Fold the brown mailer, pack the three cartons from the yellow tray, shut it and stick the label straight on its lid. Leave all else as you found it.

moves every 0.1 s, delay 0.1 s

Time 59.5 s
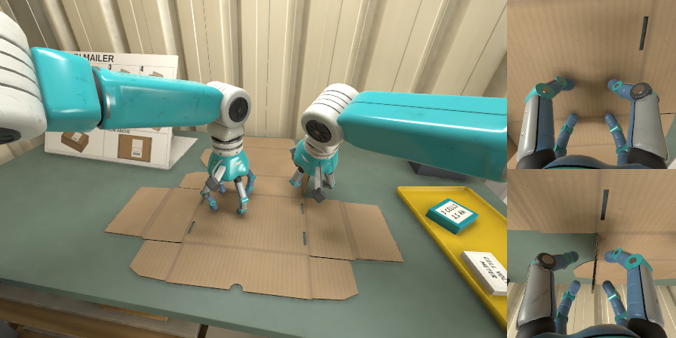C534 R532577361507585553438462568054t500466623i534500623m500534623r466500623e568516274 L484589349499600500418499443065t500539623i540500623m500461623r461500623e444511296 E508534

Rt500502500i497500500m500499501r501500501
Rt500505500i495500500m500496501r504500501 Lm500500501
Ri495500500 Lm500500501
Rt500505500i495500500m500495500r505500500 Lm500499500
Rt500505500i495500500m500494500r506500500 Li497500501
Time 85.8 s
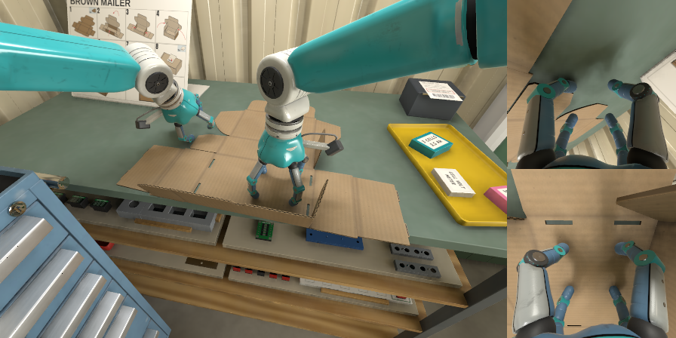C542 R511584333499600500413499450086t500450623i551500623m500550623r451500623e549498281 L459582383515582555403500525065t500539623i537500623m500460623r460500623e417509298 E509542

R500510498r498500501 L508498496
L506499498i506500501
Ri497500501 L506500499
hold
Rr497500501 Li507500500
Ri496500501
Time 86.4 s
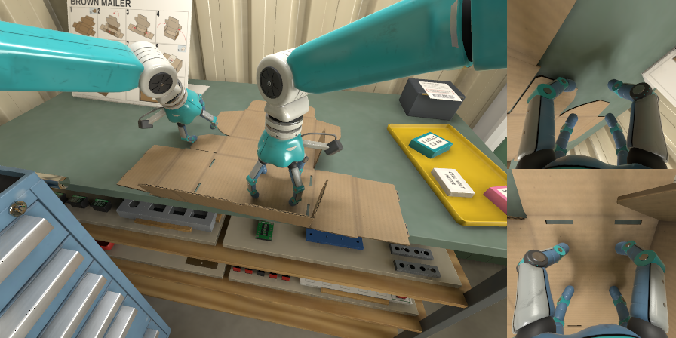C542 R511584333499600500413499450086t500450623i551500623m500550623r451500623e549498281 L460581383514582556403499526065t500539623i538500623m500460623r460500623e417509298 E509542

hold
Ri496500502 L506498499
Ri495500502r496500502 L506496499i507500500
L506493499i507500500
R501510497 L506491499i507500500
Ri493500501r494500501 L507490499
L508489498
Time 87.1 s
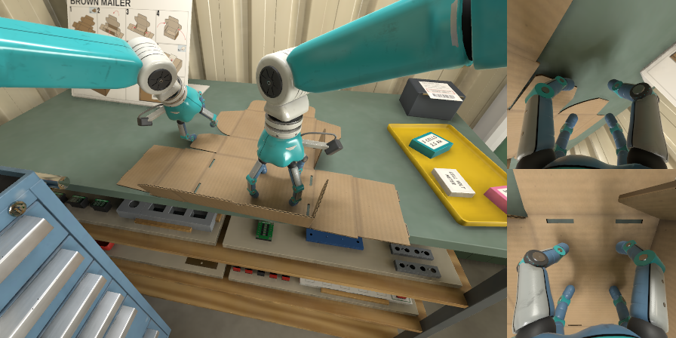C542 R511584333499600500413499450086t500450623i552500623m500550623r453500623e549498280 L461578383514582556403499525065t500539623i541500623m500460623r460500623e415508299 E509542

Ri492500501r493500501 L509488498
L508489498499500497500i504500501
Ri491500502r492500501 L499494501497500492500
L490500503495500486500
Rr492500501 L486507504495500482500i502500500
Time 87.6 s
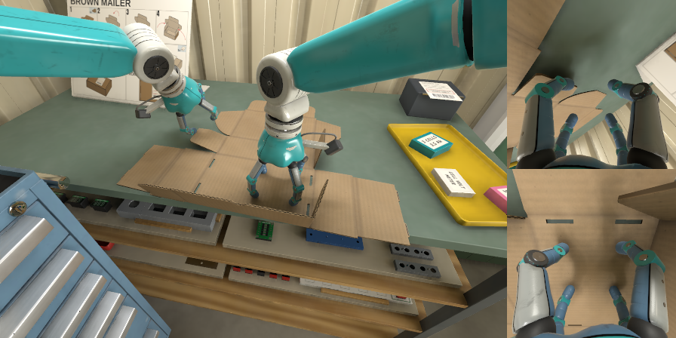C542 R511584333499600500413499450086t500450623i551500623m500550623r451500623e548498281 L460575383522582553404509526065t500539623i544500624m500460623r460500623e411507298 E509542

Ri491500501 L486512505495500481500i497500499
Rr492500500 L493514504495500483500i496500499
L500512503496500485500
Ri491500501 L506507500497500488500i498500500
Ri491500501r492500500 L509503498498500492500
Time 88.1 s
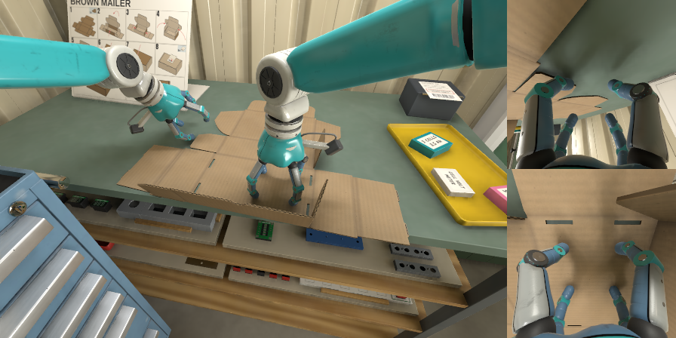C542 R511584333499600500413499450086t500450623i551500623m500550623r451500623e548498281 L458580383545576547411538524065t500539623i541500623m500460623r460500623e413512296 E509542

L509498498498500494500
Rr491500501 L509493499498500493500
Ri490500501 L507486499498500492500
L506481499498500493500
L509480499
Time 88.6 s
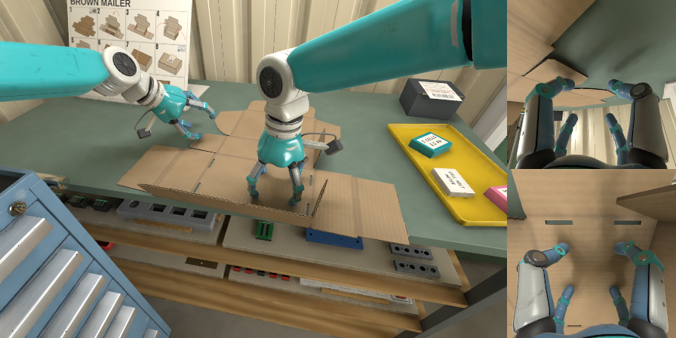C542 R511584333499600500413499450086t500450623i550500623m500550623r451500623e549498281 L462576382554571545416549522065t500539623i540500623m500460623r460500623e411513295 E509542

Rm500499499r491500500 L513482497500500500500e489491503
L517485496500500502500e492490505
L518488496500500502500
Rm500501500r491500500 L520492496501500503500
R500510499i490500501 L521494496501500503500
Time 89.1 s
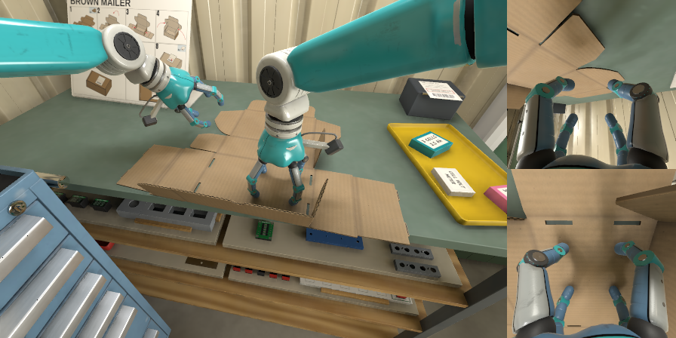C542 R511584333499600500413499450085t500450623i550500623m500549623r450500623e549498281 L471567380553572546415548522065t500539623i540500623m500460623r460500623e408509297 E509542

L523498495501500503500
L522503495500500503500
L522506496501500504500
L521510496501500504500
L518513496501500504500
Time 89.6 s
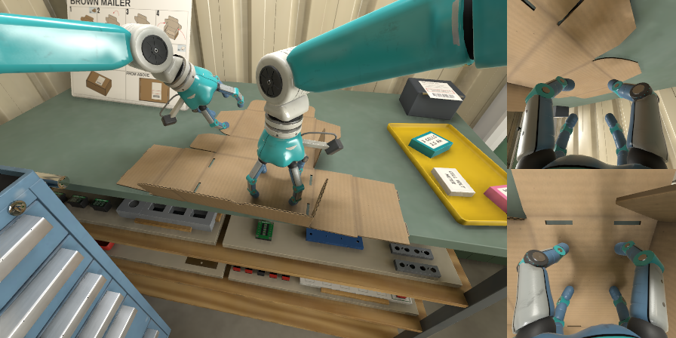C542 R511584333499600500413499450086t500450623i550500623m500550623r450500623e549498281 L483569377548574547412542523065t500539623i540500623m500460623r460500623e415509298 E509542

L516516497501500504500
Rr490500501 L513518498501500503500
Ri489500501 L510519499
L504513500500500501500
L501505501
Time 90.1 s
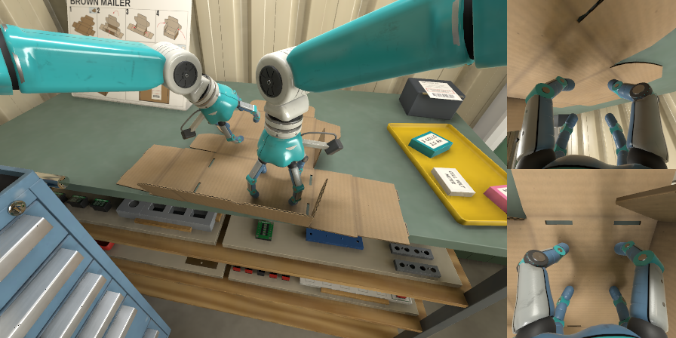C542 R511584333499600500413499450086t500450623i550500623m500550623r451500623e549498281 L489577375545576548411538524065t500539623i540500623m500460623r460500623e423512298 E509542

hold
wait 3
L499502503
L499502504
Ri488500501r489500500
hold
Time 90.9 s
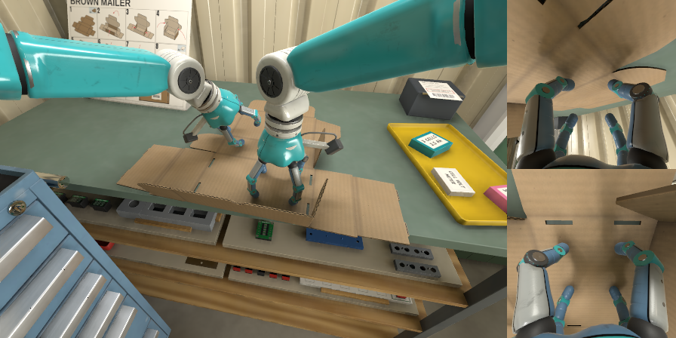C542 R511584333499600500413499450086t500450623i550500623m500550623r451500623e549498281 L489578376544576548410537524065t500539623i540500623m500460623r460500623e424512298 E509542

hold
L483491505500500503500
L467484510501500507500
L458487513503500511500
L459495513504500514500
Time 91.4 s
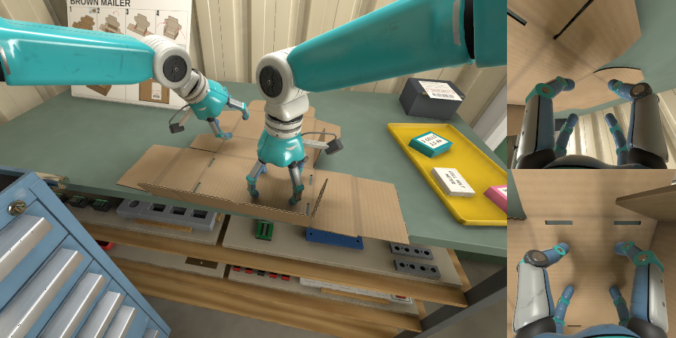C542 R511584333499600500413499450086t500450623i550500623m500550623r451500623e549498281 L475573379535579550407525525065t500539623i540500623m500460623r460500623e417509299 E509542

L459499513504500516500
Rr489500500 L461502513504500516500
L467513511504500514500
L475522509503500510500
L489520504501500506500
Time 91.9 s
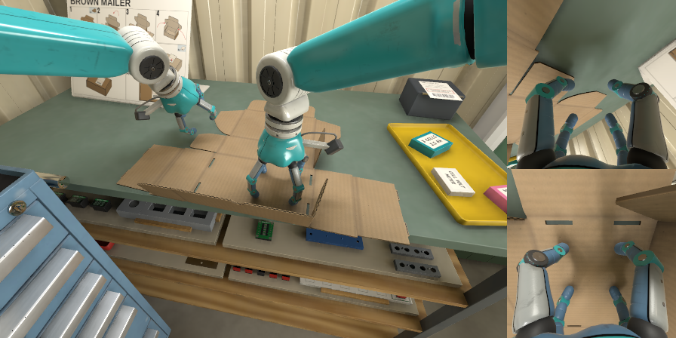C542 R511584333499600500413499450086t500450623i550500623m500550623r450500623e549498281 L458578384517582555403502526065t500539623i540500623m500460623r460500623e414507299 E509542

L500512502
Ri488500500
L501502501
Rr489500500
Ri488500501
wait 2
Ri487500501
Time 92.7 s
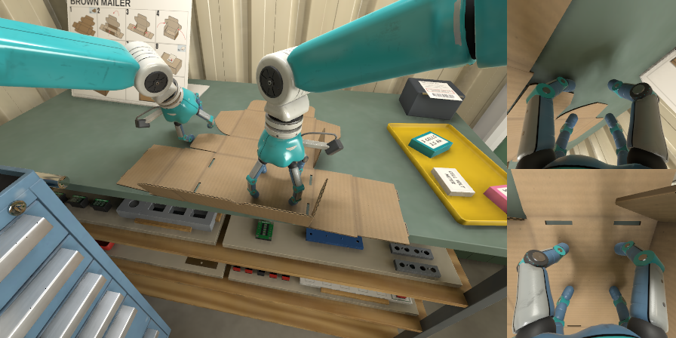C542 R511584333499600500413499450086t500450623i550500623m500550623r450500623e549498281 L458581384515582555403500526065t500539623i538500623m500460623r460500623e416508299 E509542

L501502501i502500501
hold
Li503500501
hold
Rr489500500 Li505500500
L502502501
L506502500
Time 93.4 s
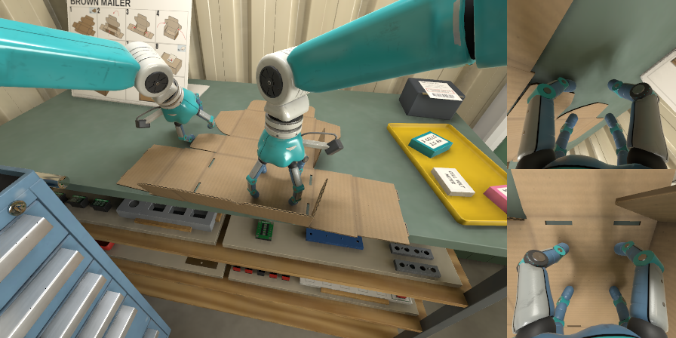C542 R511584333499600500413499450086t500450623i550500623m500550623r450500623e549498281 L459581384515582555403500526065t500539623i538500623m500460623r460500623e416508299 E509542

L509502499i506500501
L510502499
L509502499i506500501
hold
Li507500501
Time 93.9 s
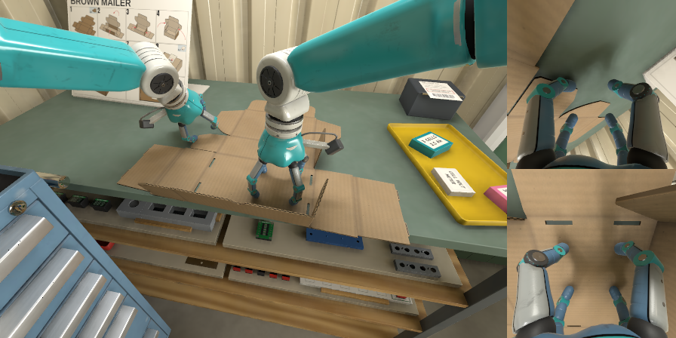C542 R511584333499600500413499450086t500450623i550500623m500550623r450500623e549498281 L461581383513582556403498526065t500539623i538500623m500460623r460500623e418508299 E509542

Li508500501
hold
L507501500
L507498499i509500501
L507496499e499496502
L508494499
Rr488500500 L508491498
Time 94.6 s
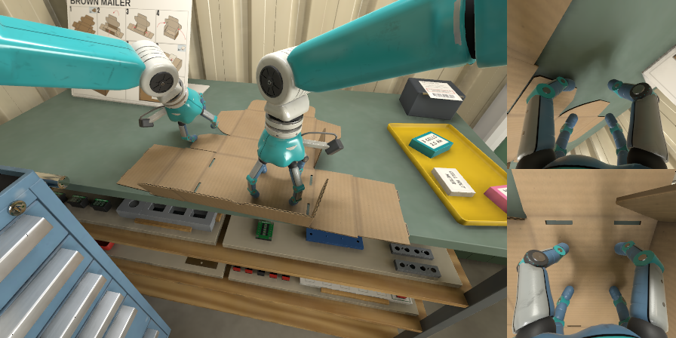C542 R511584333499600500413499450086t500450623i550500623m500550623r451500623e549498281 L461580383513582556403498526065t500539623i540500624m500460623r460500623e417507300 E509542

L509490498
Ri486500501 L510489498
L511489498
L512489498
L513490497
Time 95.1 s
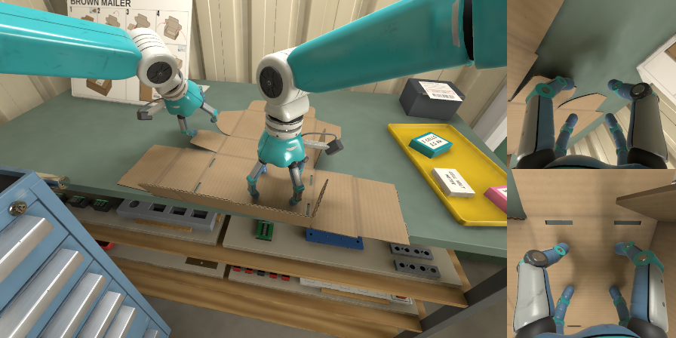C542 R511584333499600500413499450086t500450623i550500623m500550623r451500623e549498281 L462575383513582556403498526065t500539623i541500623m500460623r460500623e415505300 E509542

L512493497i505500500
Rr487500500 L511497498
hold
Li507500501
Rr488500500
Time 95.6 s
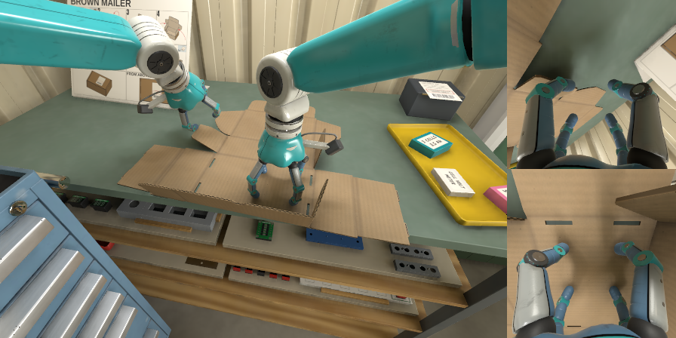C542 R511584333499600500413499450086t500450623i550500623m500550623r450500623e549498281 L463572382513582556403498526065t500539623i539500623m500460623r460500623e414504301 E509542

L509500499
Ri486500500 L512496499
L507496500499500496500i508500501
L496500503499500493500
L487508505498499491500
